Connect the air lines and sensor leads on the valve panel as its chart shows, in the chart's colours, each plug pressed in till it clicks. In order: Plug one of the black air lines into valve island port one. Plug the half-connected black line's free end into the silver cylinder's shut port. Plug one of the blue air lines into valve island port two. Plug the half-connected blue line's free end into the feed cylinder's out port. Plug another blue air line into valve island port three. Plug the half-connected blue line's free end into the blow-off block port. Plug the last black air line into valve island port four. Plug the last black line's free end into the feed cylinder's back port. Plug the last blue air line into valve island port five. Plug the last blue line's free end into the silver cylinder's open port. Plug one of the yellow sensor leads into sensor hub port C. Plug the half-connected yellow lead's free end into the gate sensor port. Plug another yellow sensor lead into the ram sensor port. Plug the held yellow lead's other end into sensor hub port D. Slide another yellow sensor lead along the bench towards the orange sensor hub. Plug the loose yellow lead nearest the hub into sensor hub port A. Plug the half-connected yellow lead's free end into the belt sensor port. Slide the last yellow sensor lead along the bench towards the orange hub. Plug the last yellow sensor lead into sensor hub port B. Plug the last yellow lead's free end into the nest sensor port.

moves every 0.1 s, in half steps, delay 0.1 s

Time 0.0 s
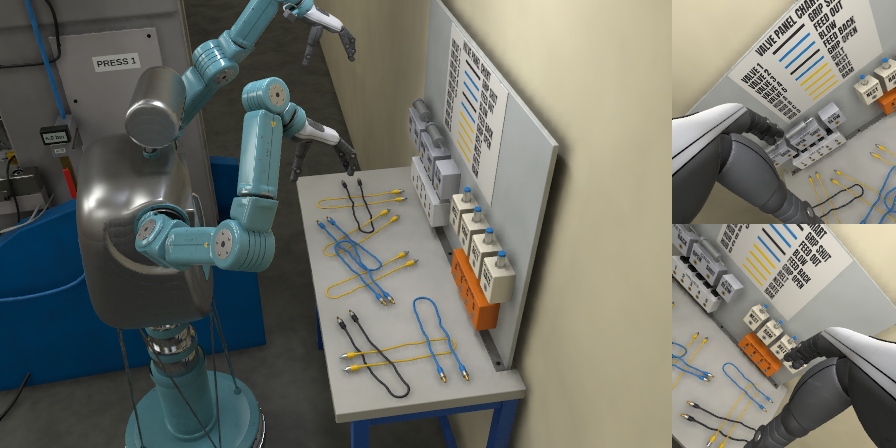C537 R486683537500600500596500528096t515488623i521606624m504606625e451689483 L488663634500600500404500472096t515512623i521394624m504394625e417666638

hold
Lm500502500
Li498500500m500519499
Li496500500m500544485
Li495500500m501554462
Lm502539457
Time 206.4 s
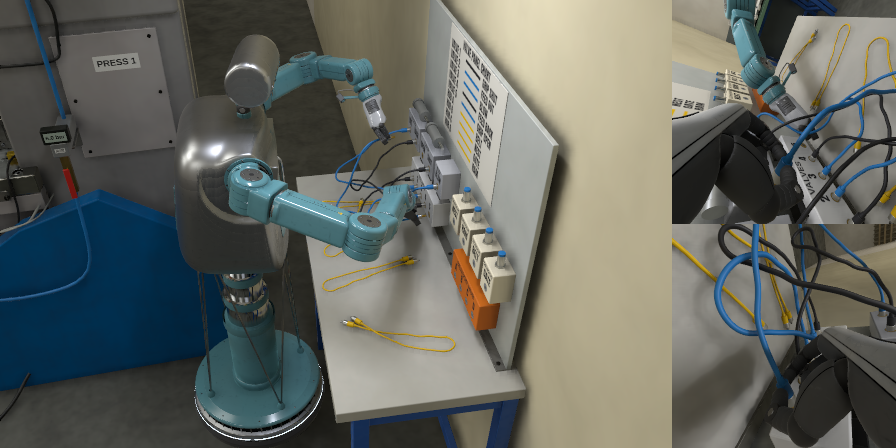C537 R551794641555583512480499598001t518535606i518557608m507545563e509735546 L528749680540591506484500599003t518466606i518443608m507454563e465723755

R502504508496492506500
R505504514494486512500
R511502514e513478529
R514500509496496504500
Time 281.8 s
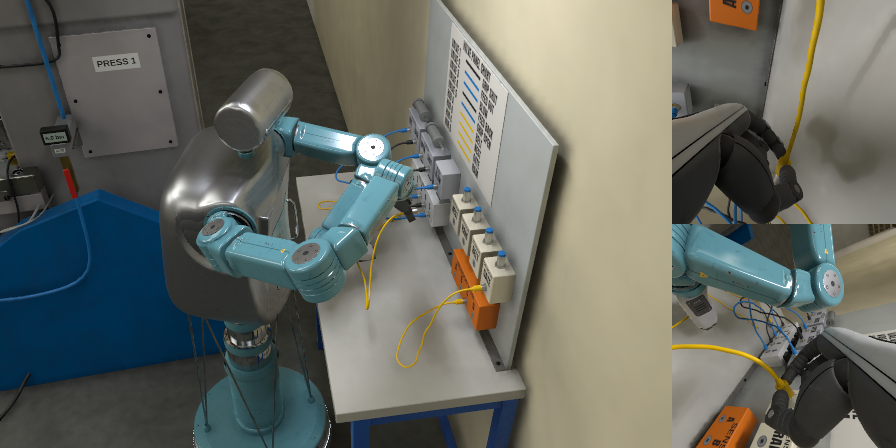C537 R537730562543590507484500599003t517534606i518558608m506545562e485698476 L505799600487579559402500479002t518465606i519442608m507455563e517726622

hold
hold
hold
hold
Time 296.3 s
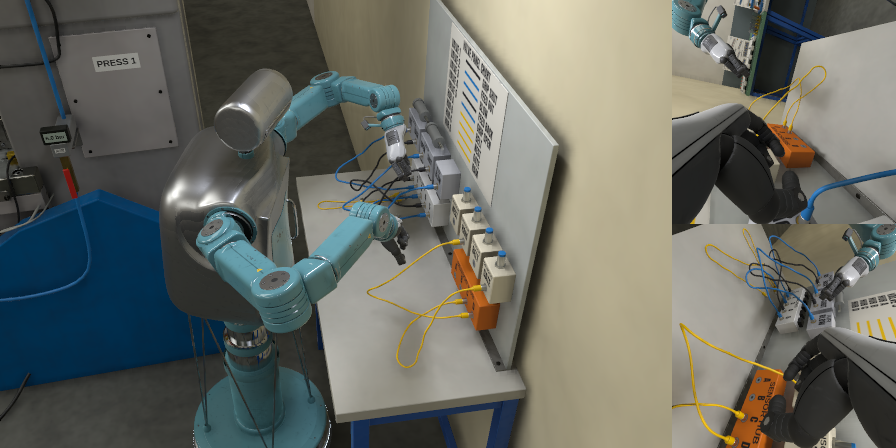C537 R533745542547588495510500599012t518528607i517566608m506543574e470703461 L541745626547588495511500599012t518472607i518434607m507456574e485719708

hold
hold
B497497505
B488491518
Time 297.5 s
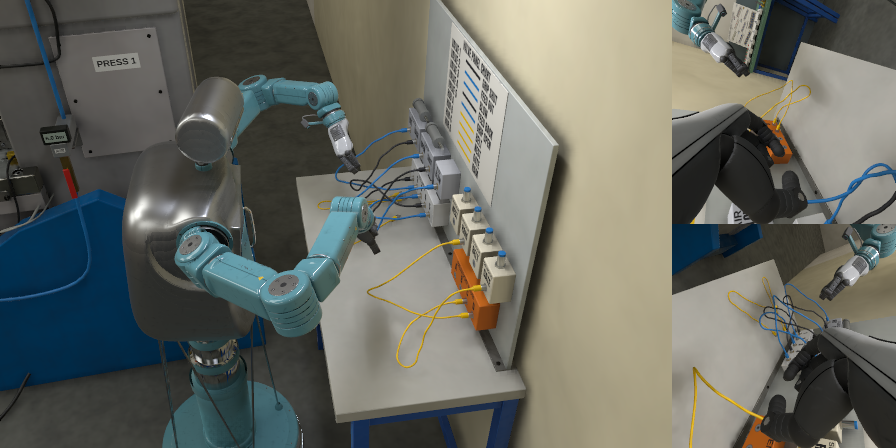C537 R516745553547588507485500599012t518528607i517566608m506543574e475703459 L503745636547588507485500599012t518472607i518434607m507456574e428719702

hold
hold
hold
hold
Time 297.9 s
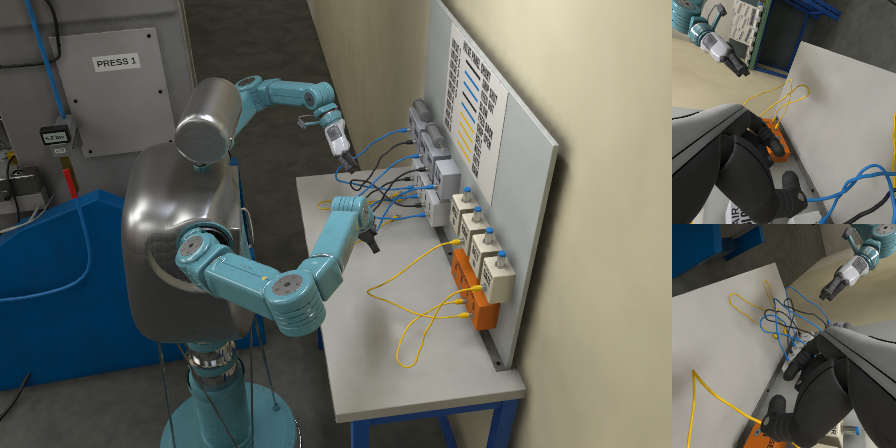C537 R516746554547588507484500599012t518528607i517566608m506543574e476703459 L503746637546588507484500599012t518472607i518434607m507456574e426720702

hold
R500500506 L502500506
R487502530t499494501i499506500 L507500528
R472504557t498490501i499511500 L516498555
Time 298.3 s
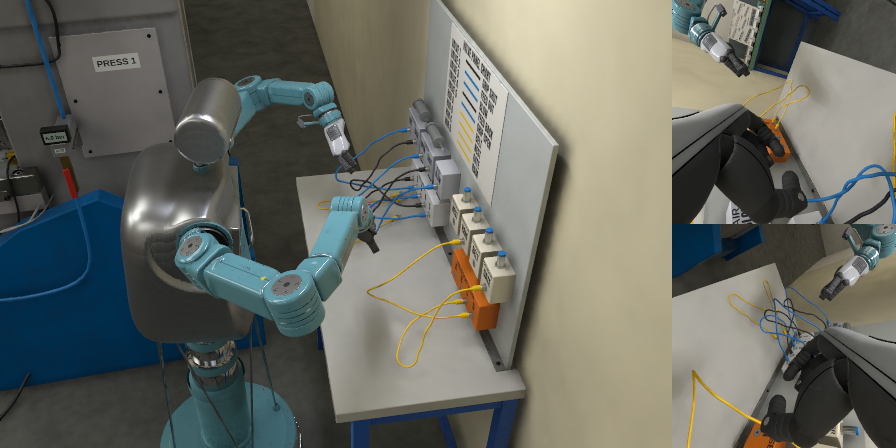C537 R516745554547588507484500599012t518528607i517566608m506543574e476703460 L503745637546588507485500599012t518472607i518434607m507456574e426719702

R461504581500500502500t497488505i498515506 L523498579500500498500
R456504594t498485512i499517515e543468578 L527500591
R454506598500500502500t499484515i499514515e541462590 L528498595
R452508598500500502500t501488511 L528498597502500498500
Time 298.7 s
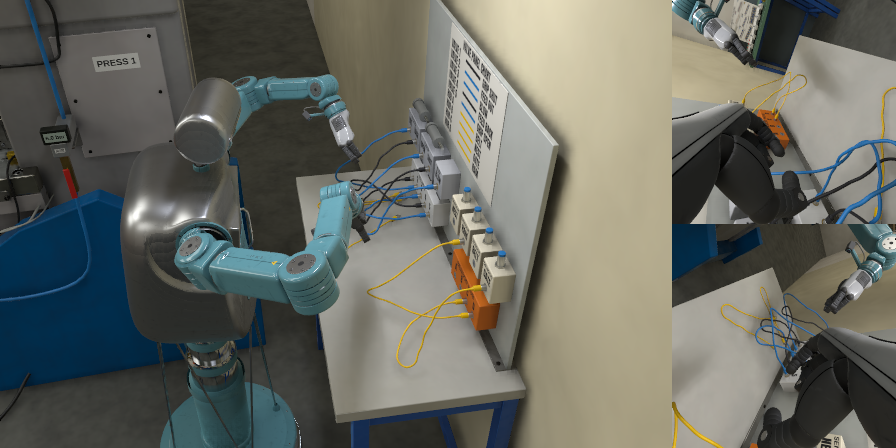C537 R509746569546589507485500599035t515514613i515584617m506544574e483698471 L507745652547588507485500599012t518472607i518434607m507456574e422720703

R452506598t502495505i500503503 L528498597
R454506598500500502500t502499501 L526498595502498498500
R454508598t501498500 L525496583500498496500
R454510596500500502500t499498500e512486605 L519498569
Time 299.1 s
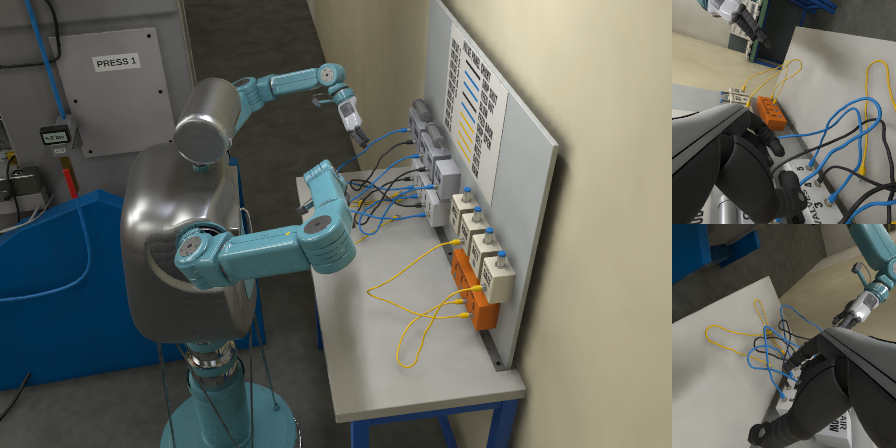C537 R499748590545589506485501599050t516503624i515593625m506544574e491692492 L513744672548587507485500599012t518472607i518434607m507456574e422721703

R457524592498500502500e506494608 L513500540
R461544583494498502500e502508608
R470572559486498499500
R483594535482500497500 L500500498502500500500
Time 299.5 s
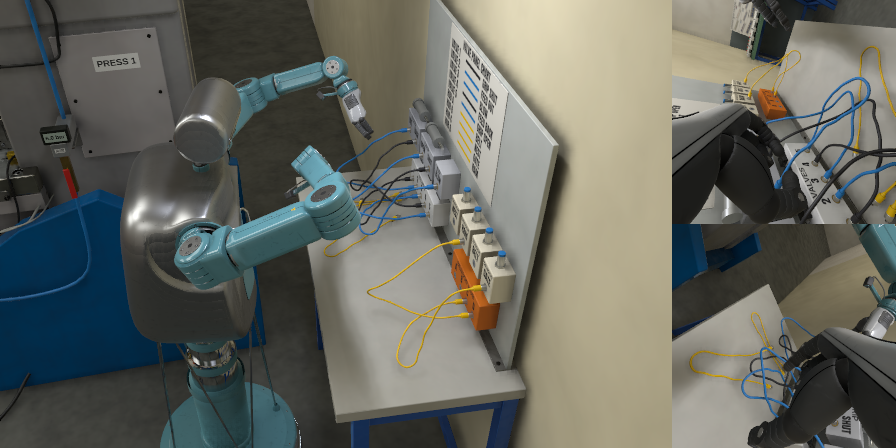C537 R490753609543590504485503599052t515501624i515593625m506544574e492691515 L516744681549587507484501599012t518472607i518434608m507456574e424721702

R493606516480500497500
R498608504480500497500e508560552 L500500500
R500608500484500497500e515592535 Le498496500
R500606500490500500500e517618517
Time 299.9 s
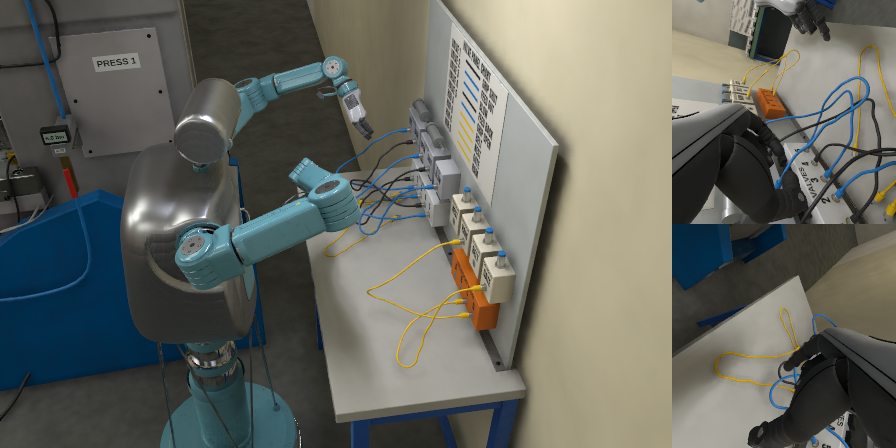C537 R488774613545589491485518597052t515501624i515593625m506544574e493701530 L516744681549587508484500599012t518472607i518434608m507456574e424722702

R498596500e512620502
R498582498e504608496
R500548498e500564494
Re500522496
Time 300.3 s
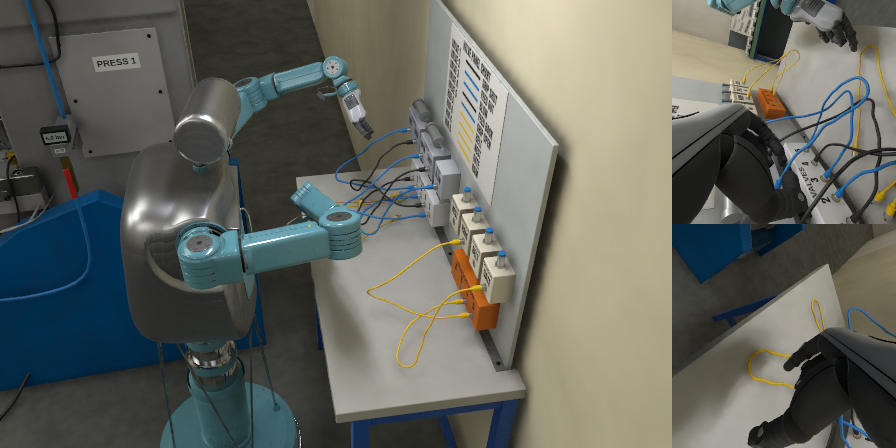C537 R488794613544589486485522596052t515501624i515593625m506544574e496724532 L516744681549587508484500599012t518472607i518434607m507456574e424721702

hold
hold
R500522500e498528498
R500542498e494554494
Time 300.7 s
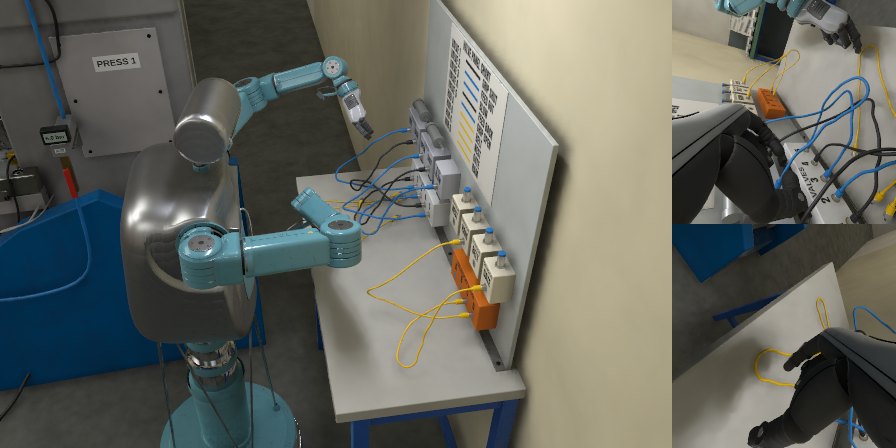C537 R488796613545588487485522596052t515501624i515593625m506544574e496727531 L516744681549587508484500599012t518472607i518434607m507456574e424721702

R501544486e497550486
R501532472
R502520444
R503508420
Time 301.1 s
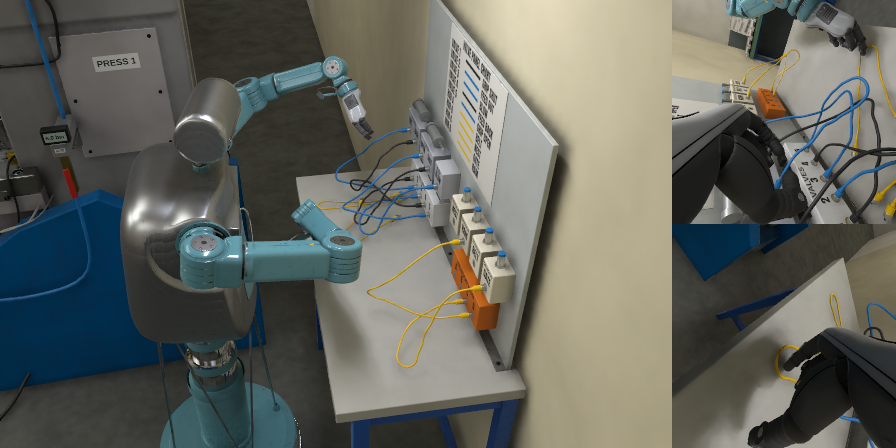C537 R488804609545588487485522596052t515501624i515593625m506544574e495736528 L516744681549587508484500599012t518472607i518434607m507456574e424721702

R504502404498500500500
R506502402
R510502404i501498500e503486410 L500500500
R514502404e497482408
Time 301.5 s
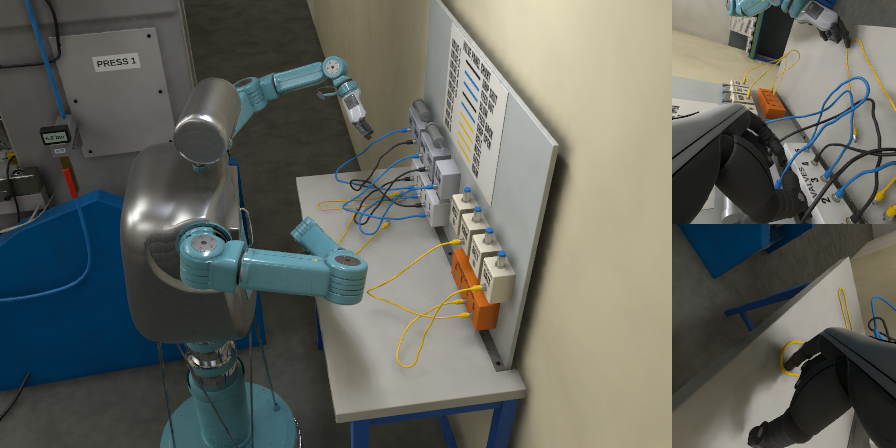C537 R489804590545588487485522596053t515501624i514594625m506544574e498736511 L516744681549587508484500599012t518472607i518434608m507456574e424721702

R516502405e489484406
R516502405e484482403
R518502405
R517502407
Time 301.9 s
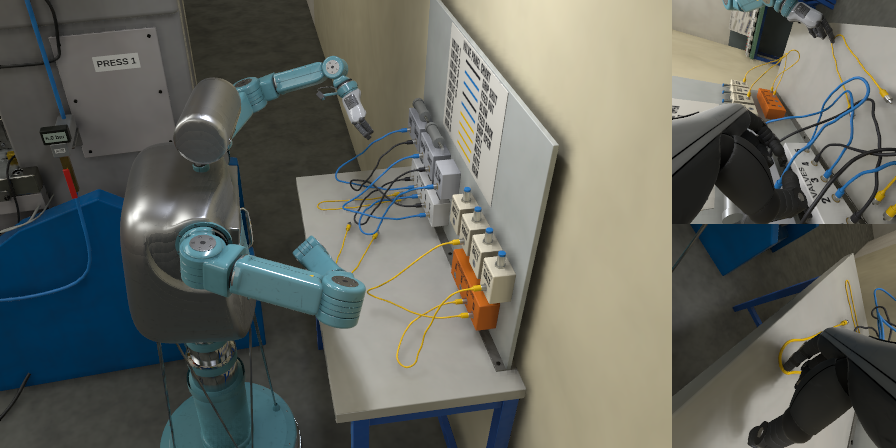C537 R492804570545588487485522596052t515501624i515593625m506544574e496733491 L516744681549587508484500599012t518472607i518434608m507456574e424721702

R517502407i501498501
R518502405
R518502405
R518502405e441472416
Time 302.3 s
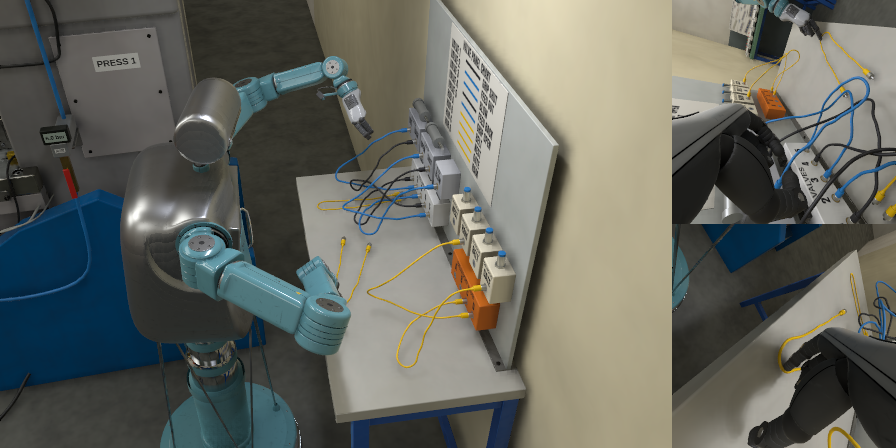C537 R495804551545588487485522596052t515501624i515593626m506544574e487729471 L516744681549587508484500599012t518472607i518434607m507456574e424721702

R518502405
R520502405i501498500e425486423
R517502407e417498427
R517502409e418500439
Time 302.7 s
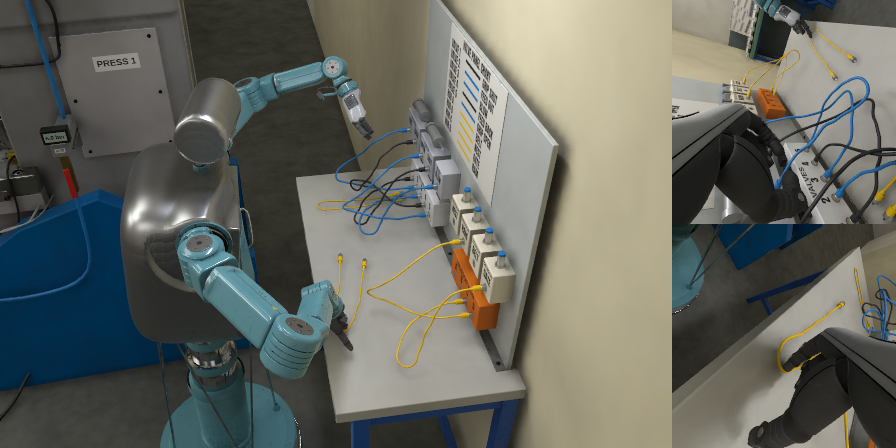C537 R498804532545588487485522596052t515501624i515592626m506544574e473725454 L516744681549587508484500599012t518472607i518434607m507456574e424721702

R515494430e436494456
R510482456e455498474
R505460484i500501500e473494485
R500442502e484488491
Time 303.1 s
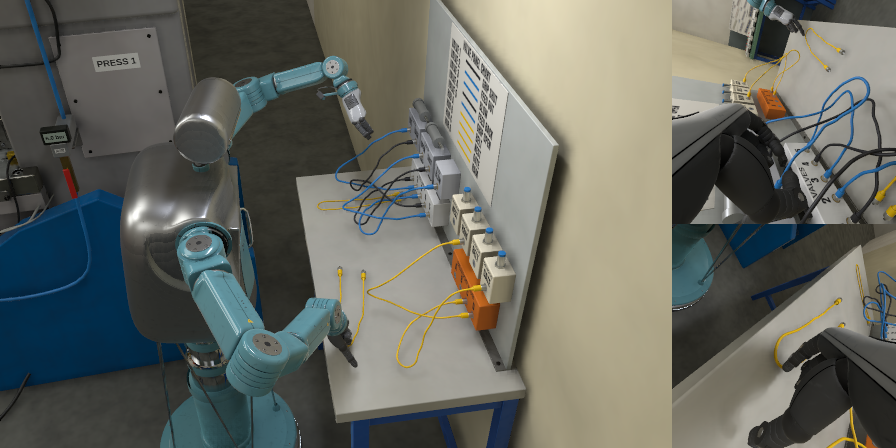C537 R500802519545588487485522596051t515501624i516591626m506544574e459724444 L516744681549587508484500599012t518472607i518434607m507456574e424721702

R502428508i499501500e486486491
R500428504e486486493
R500454500
hold
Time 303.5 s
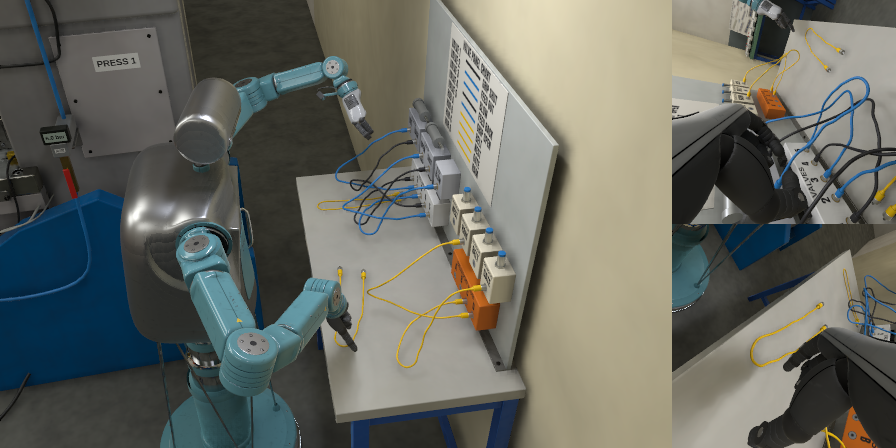C537 R500788520545588486485523596052t516501624i515592626m506544574e455722442 L516744681549587508484500599012t518472607i518434608m507456574e424721702

hold
R500500500
hold
R500482500504500500500t500503499i500495496 L497502482500494500500
R502452500508500500500t500508493i500490487 L488504452502482498500
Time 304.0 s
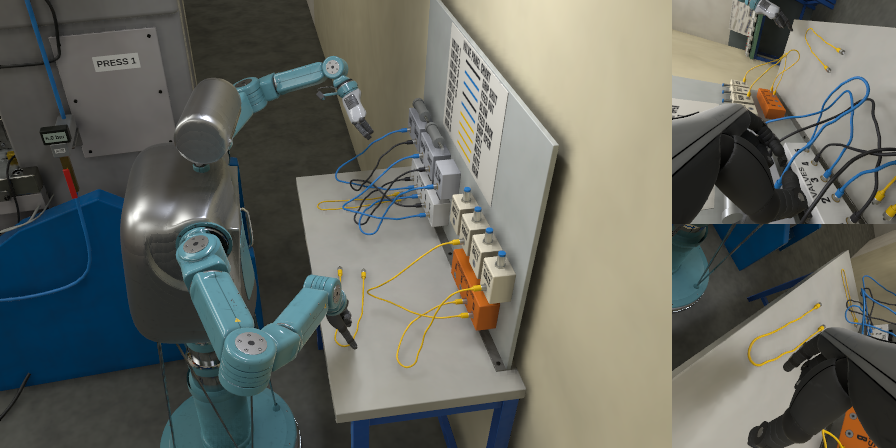C537 R500787520545588486485523596052t516501624i515592626m506544574e455721442 L516744681549587508484500599012t518472607i518434607m507456574e424721702

R500424500514500501500t500512486i501488483 L479504421502470498500
R500404500518498499500t500511484i501490487 L474504399502462498500
R504396498518498499500t501510489i502490495 L474506389500460496500
R514394501518500499500t501511495i501490499 L474508387500460496500e514488497
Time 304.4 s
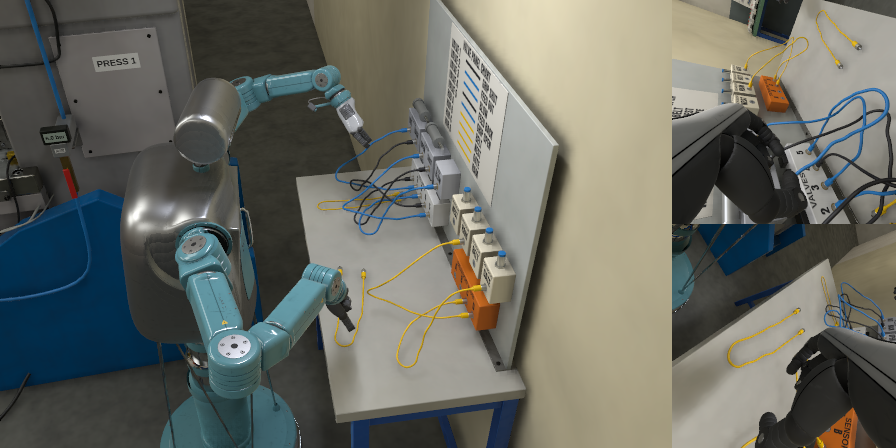C537 R500773520545589494484514598031t516514612i516577609m506544574e449720439 L512745667548586519466498594012t518472607i518434607m507456574e419721704

R532402503516500499500t501509498i501495500 L472506387500460496500
R554414506514500499500t501507499i501495499 L472506387500460498500
R576436507510500498500t499497499i500498499 L476508389500458498500
R594458509506500496500t500502498i501492497m500500498 L478506389500458496500
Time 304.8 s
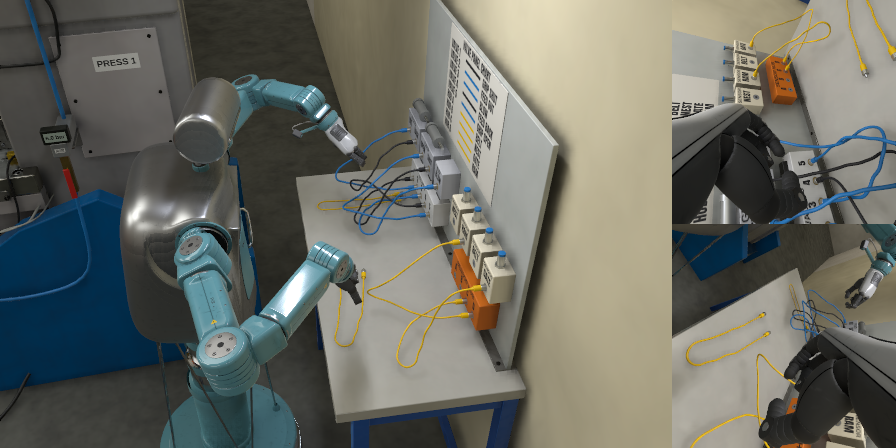C537 R506753521546588505484503599016t517525606i517568608m506544574e449717439 L506746644542584533441498580012t518472607i518434608m507456574e427719702

R604476510504500496500t500501500i500499500m500500501e563470534 L476504389500458496500
R608484510502500496500m500500501e563470538 L474504389500458496500
R602486510t500501500i500500501m500500501 L474508389502458496500e637464373
R590490507500500496500t501507498i501493498m500500497 L474516391502458498500e618448350
